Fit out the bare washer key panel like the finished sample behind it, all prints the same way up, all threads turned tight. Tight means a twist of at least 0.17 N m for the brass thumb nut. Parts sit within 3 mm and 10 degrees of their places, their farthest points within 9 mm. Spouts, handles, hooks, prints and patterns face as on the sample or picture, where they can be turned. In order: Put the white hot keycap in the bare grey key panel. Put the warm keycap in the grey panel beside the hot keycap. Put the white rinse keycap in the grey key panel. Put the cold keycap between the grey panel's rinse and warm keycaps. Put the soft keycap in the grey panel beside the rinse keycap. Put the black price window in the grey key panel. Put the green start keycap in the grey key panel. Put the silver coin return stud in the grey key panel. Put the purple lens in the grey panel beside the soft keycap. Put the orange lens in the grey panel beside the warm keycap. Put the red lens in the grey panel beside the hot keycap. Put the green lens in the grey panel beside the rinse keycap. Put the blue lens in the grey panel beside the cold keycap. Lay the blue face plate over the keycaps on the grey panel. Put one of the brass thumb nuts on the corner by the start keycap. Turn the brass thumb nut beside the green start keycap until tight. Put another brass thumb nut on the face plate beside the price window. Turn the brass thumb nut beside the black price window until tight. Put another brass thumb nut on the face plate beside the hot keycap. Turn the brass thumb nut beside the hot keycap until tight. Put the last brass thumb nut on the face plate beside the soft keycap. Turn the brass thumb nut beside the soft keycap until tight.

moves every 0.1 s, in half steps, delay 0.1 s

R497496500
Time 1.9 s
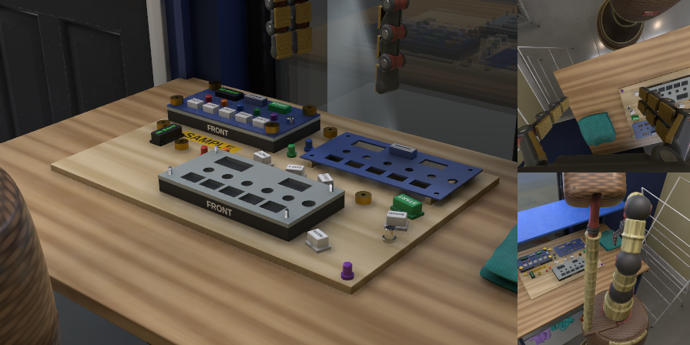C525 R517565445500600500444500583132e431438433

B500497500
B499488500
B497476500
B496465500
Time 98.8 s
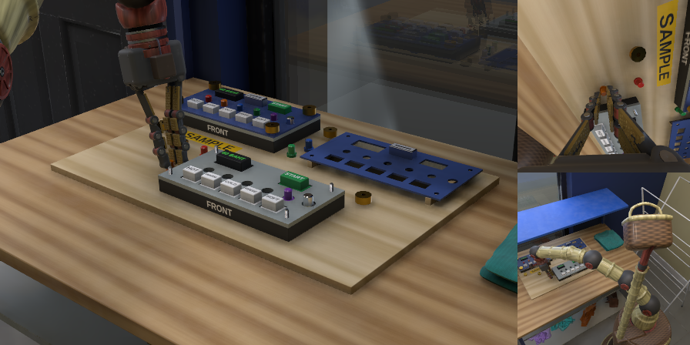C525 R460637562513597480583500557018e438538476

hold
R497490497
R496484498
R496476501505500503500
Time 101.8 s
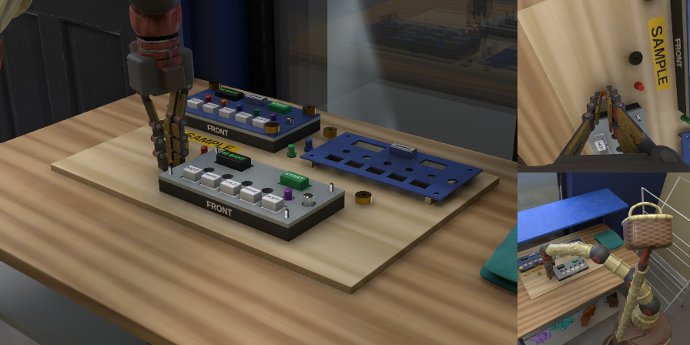C525 R459638563500600500583500556009e442527467

R500492497500500500497
R500484497
R500470497
R502452496
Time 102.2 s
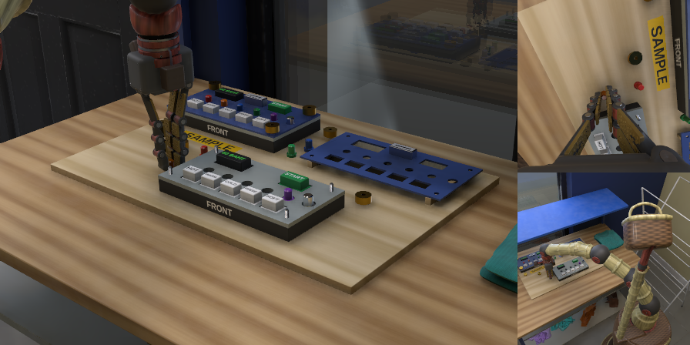C525 R459636563500600500583500556009e442526466

R517448483498494501500
R543458458494486505500
R565476438492480507500
R575486430492478509500
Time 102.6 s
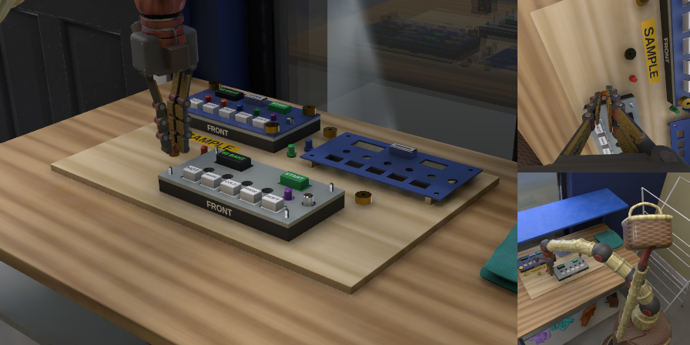C525 R465628558498600498579503561009e446521462

R573492432492478509500
R570494434494480508500
R559494446494482505500
R543494461495488504500
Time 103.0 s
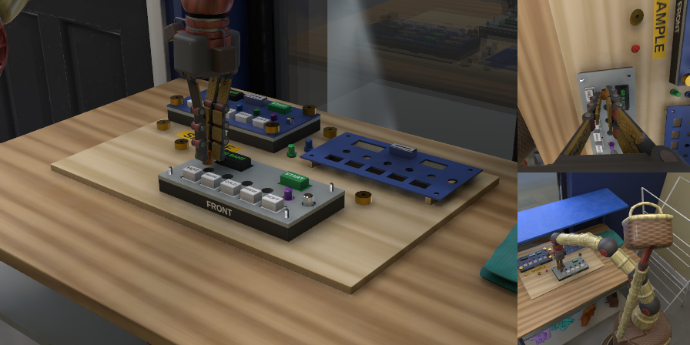C525 R479627545493600493569510572009e453519457

R523496478496492501500
hold
hold
hold
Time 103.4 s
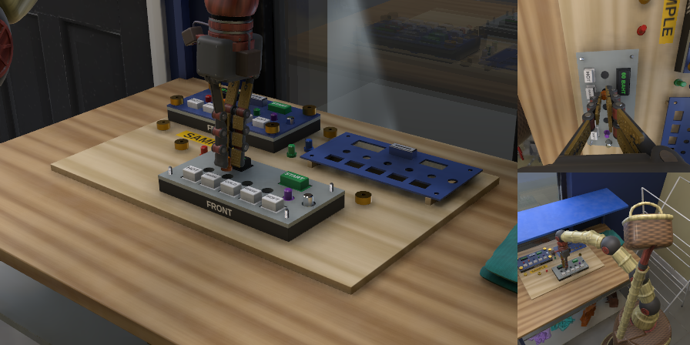C525 R484627541492599491565512575009e455519456

hold
R499504496
R497510497
R497514497
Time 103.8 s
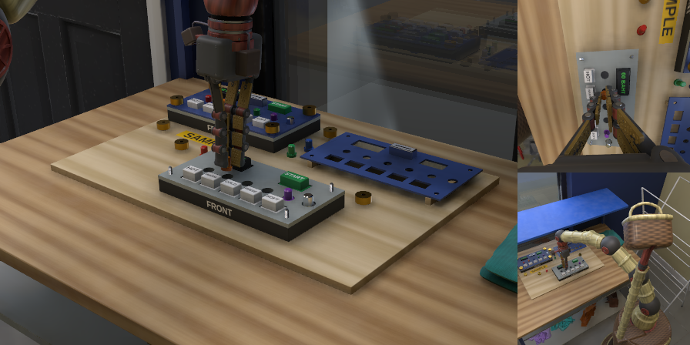C525 R484628541492599491565512575009e455519457

R499508498501500502500
R500502497
R503498500
R502498499505500496500
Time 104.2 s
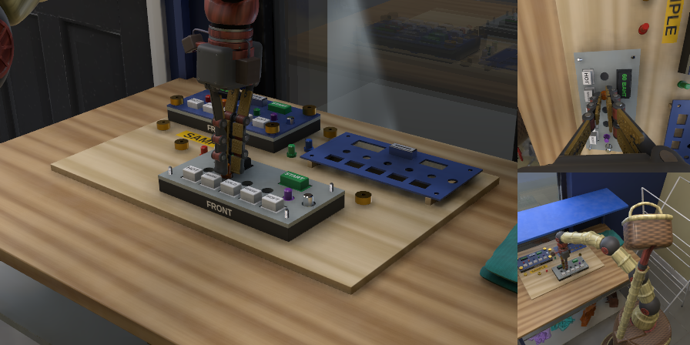C525 R484630541492599491565512575009e455520457

R499500496508500493500
R496500493511500491500
R495502494511500491500
R496500495
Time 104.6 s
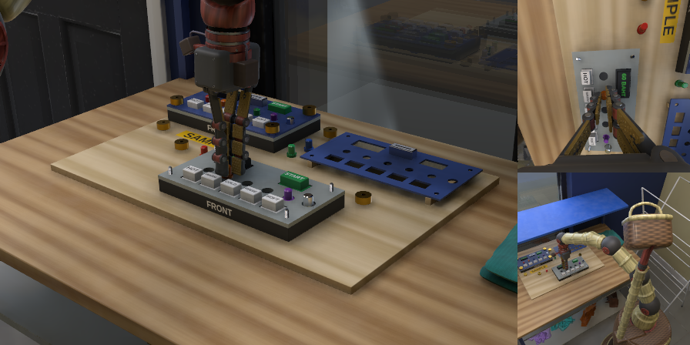C525 R484631541496600496565505575009e453516454

hold
hold
R499498496500500500506
hold
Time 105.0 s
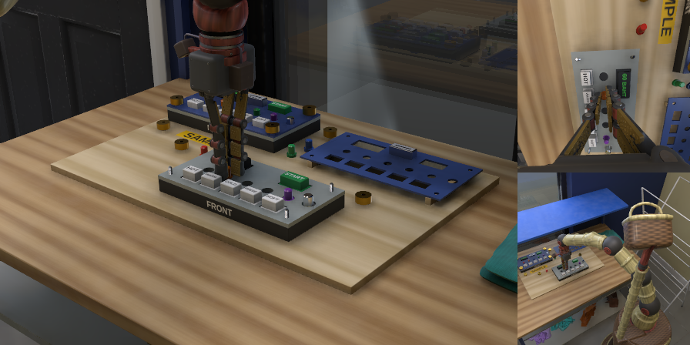C525 R483631541498600498565503576009e453516453

hold
hold
hold
hold
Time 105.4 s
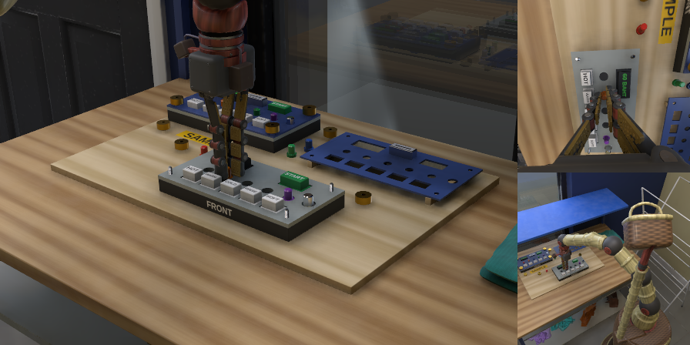C525 R483631541498600498565503576014e452516453

R500490500
R500482500
R497470508502488499500
R491458523503466497500
